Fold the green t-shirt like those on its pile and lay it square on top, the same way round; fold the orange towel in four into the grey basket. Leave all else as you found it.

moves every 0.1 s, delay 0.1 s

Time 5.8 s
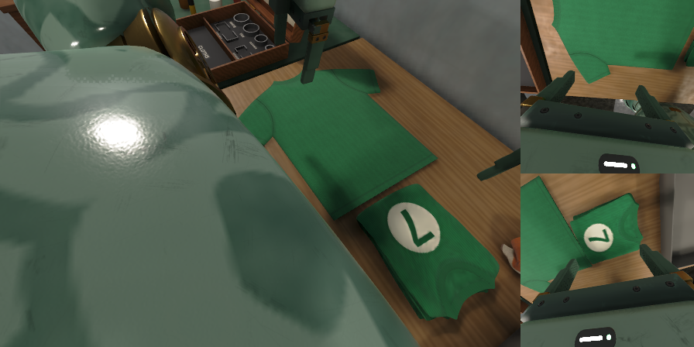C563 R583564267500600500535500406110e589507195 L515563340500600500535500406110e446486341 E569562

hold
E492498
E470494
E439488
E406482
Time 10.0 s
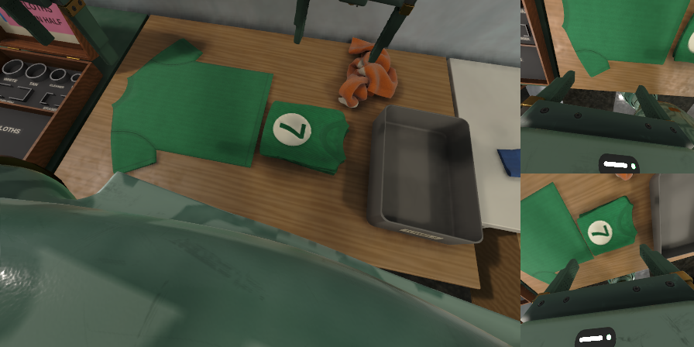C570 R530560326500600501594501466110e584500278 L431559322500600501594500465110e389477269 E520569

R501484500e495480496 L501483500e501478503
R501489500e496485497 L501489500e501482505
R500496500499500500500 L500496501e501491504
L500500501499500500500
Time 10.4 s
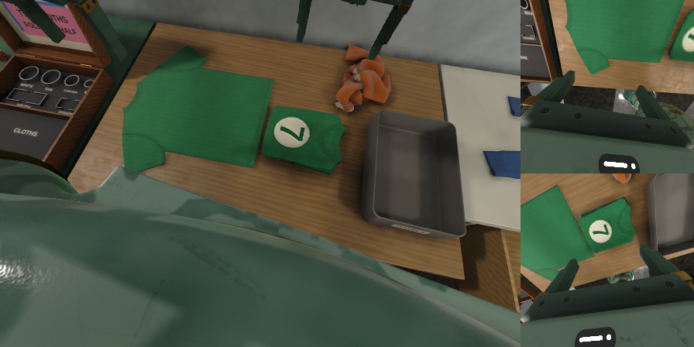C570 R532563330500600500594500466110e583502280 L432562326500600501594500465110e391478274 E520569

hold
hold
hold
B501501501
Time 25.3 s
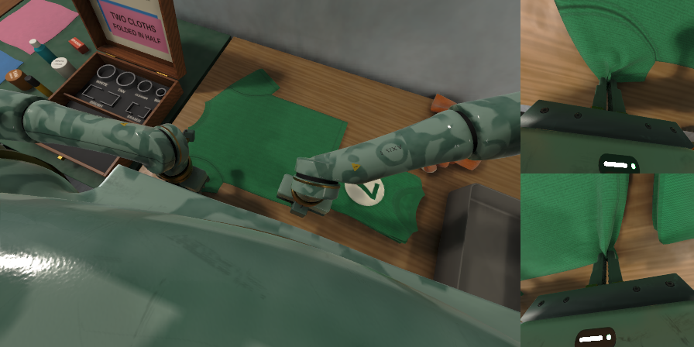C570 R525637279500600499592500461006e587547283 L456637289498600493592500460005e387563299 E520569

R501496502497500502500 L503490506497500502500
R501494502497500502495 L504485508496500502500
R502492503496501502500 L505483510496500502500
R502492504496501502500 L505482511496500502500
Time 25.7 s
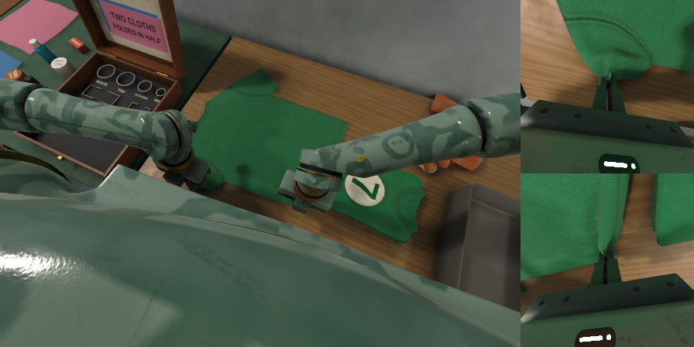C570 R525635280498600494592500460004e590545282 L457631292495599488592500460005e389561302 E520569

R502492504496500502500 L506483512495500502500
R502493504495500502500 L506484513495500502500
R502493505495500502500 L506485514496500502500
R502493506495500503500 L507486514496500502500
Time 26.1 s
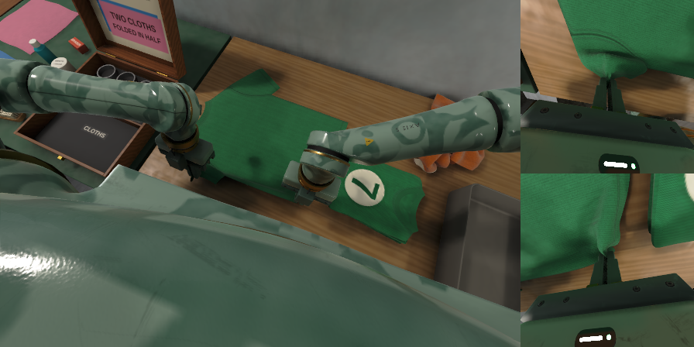C570 R526631282494599487592500460004e592543281 L460624298492598481592500460005e393558307 E520569

R503494506495500503500 L507486515495500502500
R504494507494500502500 L507486516495500502500
R504494507494500502500 L508487517495500502500
R504494508494500503500 L508488518495500503500
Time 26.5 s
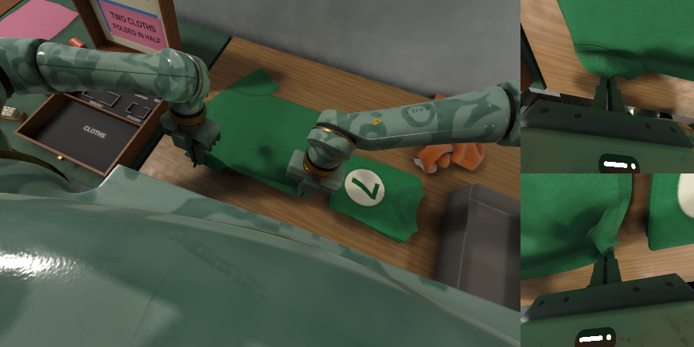C570 R527629285491597479592500460004e595542280 L463618305489596474592500460005e397556312 E520569

R504495508494500503500 L509489518495500503500
R504496508494500502500 L509491518495499502500
R503497508494500502500 L508494518495499502500
R503498507494500503500 L507497518495500502500
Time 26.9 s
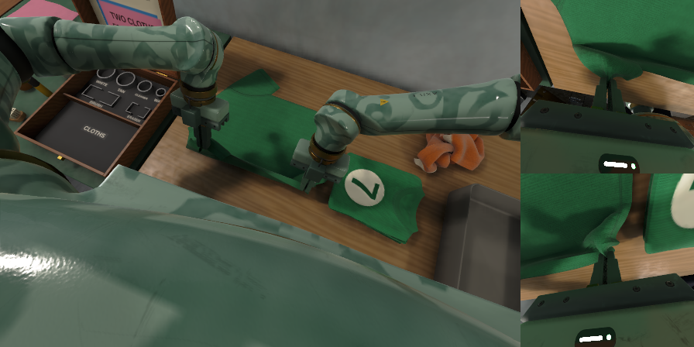C570 R529627289487594470592500460004e596543280 L466614313485593466592500460005e404554317 E520569

R503500507494500503500 L508501518495500502500
R504501507493500503500 L509503519496500502500
R503501507493500503500 L509505519496500502500
R503501507494500503500 L508507519495500502500
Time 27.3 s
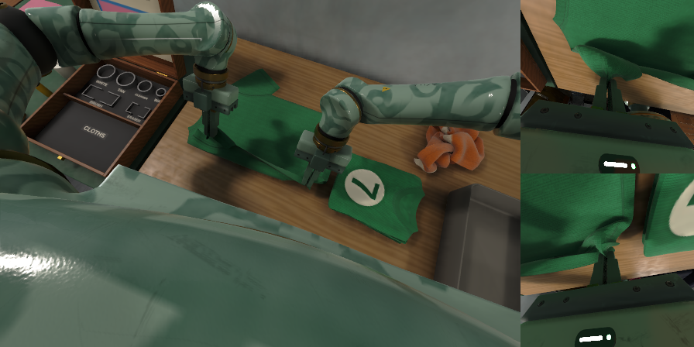C570 R530627292482590460592501460004e595545280 L470615321482590460592500460005e412555321 E520569

R503501507493500502500 L508509519495500502500
R504502507493500502500 L508509518496500502500
R503502506494500503500 L507510517496500502500
R503502506495500503500 L507511516496500502500
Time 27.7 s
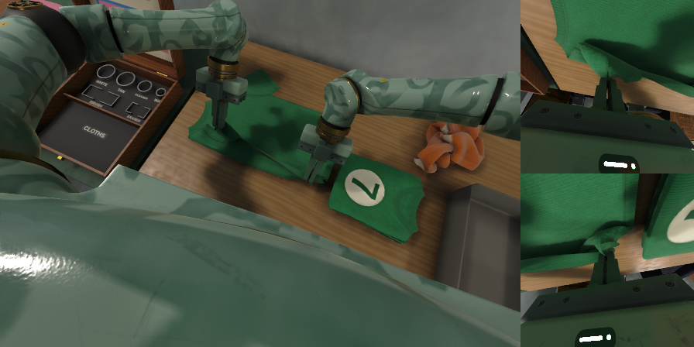C570 R532628295478585452592500460004e592547281 L474620330479586452592500460005e421557324 E520569

R503503506495500502500 L506512514497500502500
R502503505496500502500 L506514513498500501500
R502503504496500502500 L505514512498500501500
R502504504497500501500 L505513510498500501500
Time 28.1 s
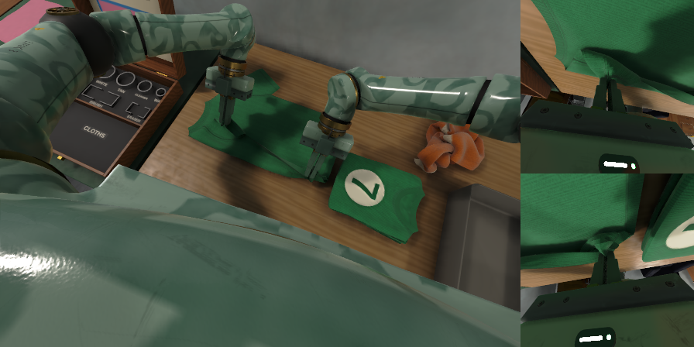C570 R533629298476580446592501460004e590550281 L476625336478582448592500460005e431560326 E520569

R502504502497500501500 L503511508
R501502501 L502508505500501500500
L501504502
R500500500500500500500
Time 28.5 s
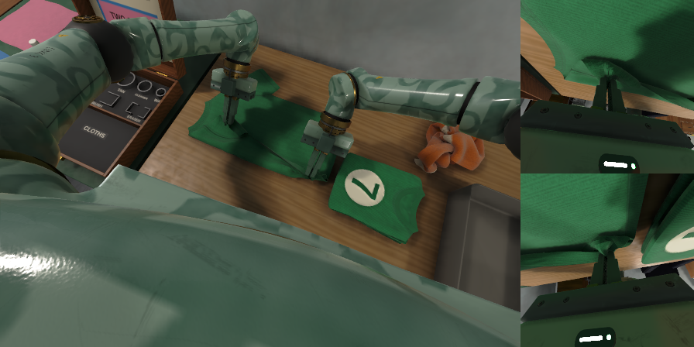C570 R533630299475579444592501460004e588551282 L477629338477582447591500460005e435562325 E520569

hold
hold
hold
R499497498499500500500 L499495497499499501500
R499494497497500501500 L498490495
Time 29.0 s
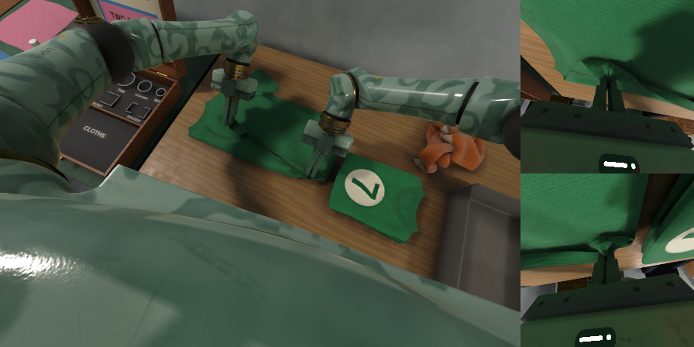C570 R533630299475578443592501460004e588551282 L477629338477582447592500460005e435562326 E520569

R498491495496500502500 L497486492498500501500
R498490492495500502500 L496483488497500501500
R498490490494500502500 L495481485497500501500
R497490489494500502500 L493481483496500502500e487492500
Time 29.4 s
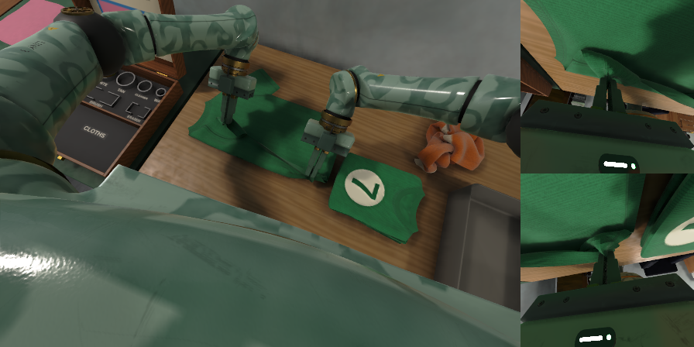C570 R533627296473574438592500460004e588551282 L476623334476580445592500460005e430557326 E520569

R496493489494500502500 L492485481496500502500
R495497488493500503500 L492490480496500502500
R495499487493500503500 L492492480495500502500
R496499487495500502500 L491493479495500502500
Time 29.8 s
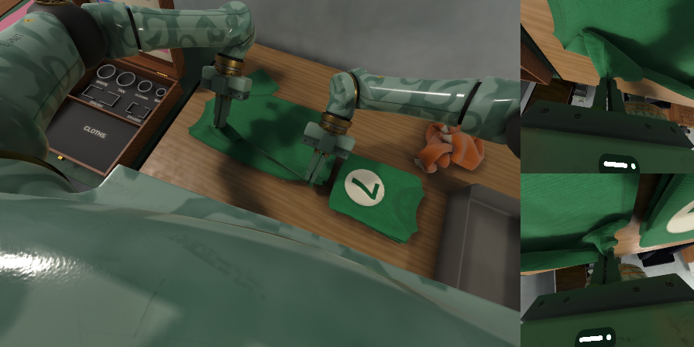C570 R531624291470566432592500460004e588552281 L472617326473576440592501460005e425555326 E520569

R495499486495500502500 L491494477496500502500
R494500486495500502500 L490495475496500502500
R495500487495500502500 L490496477496500501500
R496500488496500502500 L491498480496499501500
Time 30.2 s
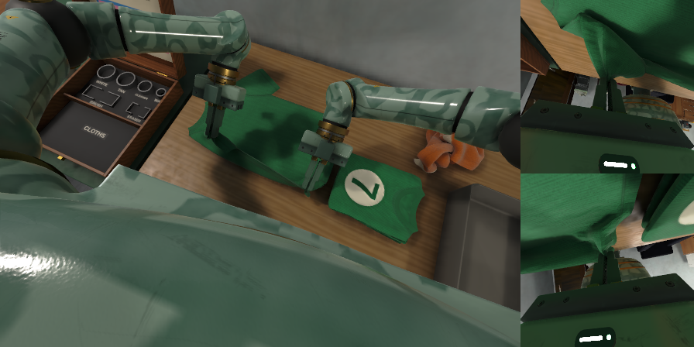C570 R529624286468560427592500460004e589555280 L468615316471571436592501460005e419554325 E520569

R496500490497500502500 L493499483497500501500
R497499493498500501500 L495499487498500501500
R499499496 L497499493
R500500498499500500500
